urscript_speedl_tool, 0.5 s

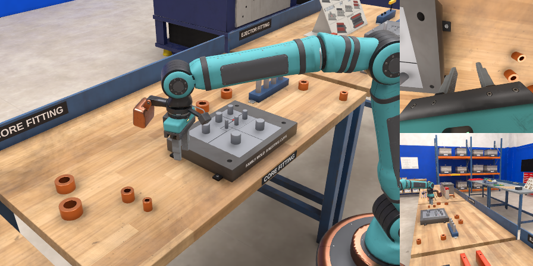R -68 662 1005, 0 100 1, -37 1 -93, 44. Camera 1619, -1 51 86, 100 2 0

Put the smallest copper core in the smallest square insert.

speedl(in_tool([-0.046, 0.221, 0.034, 0.00, 0.00, 0.00]), a=5)
rq_move(152)
